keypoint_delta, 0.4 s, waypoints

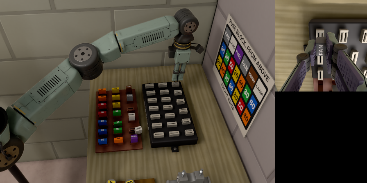R 166 719 776, -1 100 0, 10 0 -100, 16. Base. Camera 823, 0 73 69, 100 -1 0

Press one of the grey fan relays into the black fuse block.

R499500499503500494501500510 B500500500
